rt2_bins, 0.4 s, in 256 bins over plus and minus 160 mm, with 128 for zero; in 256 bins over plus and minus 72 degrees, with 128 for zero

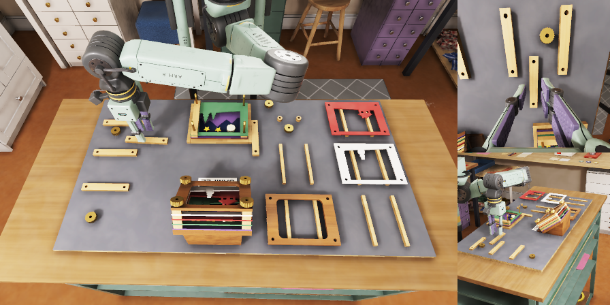R 518 -303 920, 0 0 -100, -96 28 0, 28. Base. Camera 997 -160 1508, -52 10 -85, 22 98 -2

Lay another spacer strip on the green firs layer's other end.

0 128 128 110 128 128 128 196 128 128 128
